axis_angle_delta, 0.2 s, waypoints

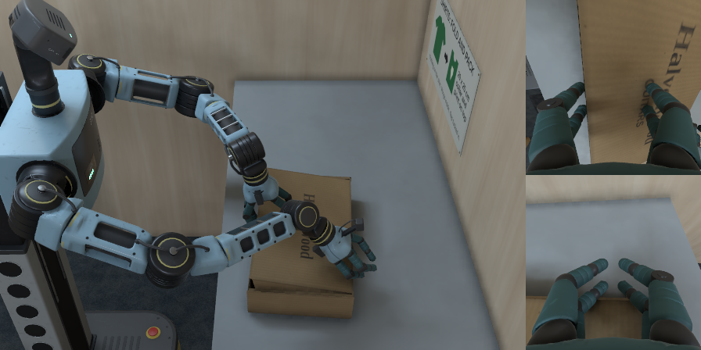R 745 -150 88, 71 -5 -70, -7 -100 0, 13, tips 18 -14 131, 19 15 131, -19 14 131, -19 -16 131. L 529 -3 101, 25 -2 -97, 97 -5 25, 82, tips 18 53 134, 19 -46 134, -19 -46 134, -19 53 134. Base. Camera 515 -1126 1222, 0 75 -66, 100 -1 -1

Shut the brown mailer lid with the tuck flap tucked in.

right position: 0.0 0.0 -0.3; rotation: -0.99 -0.10 0.13 0.1; gripper: 1.3; thumb: 0.0 0.0 0.0; index: 0.0 0.0 0.0; middle: 0.0 0.0 -0.1; ring: 0.0 -0.1 0.0
left position: 0.0 0.0 -1.1; rotation: 0.14 0.98 0.10 0.5; gripper: 8.4; thumb: 0.0 0.2 -0.1; index: 0.0 -0.2 -0.1; middle: 0.0 -0.1 -0.1; ring: 0.0 -0.1 -0.1
base: 0.0 0.0 0.0
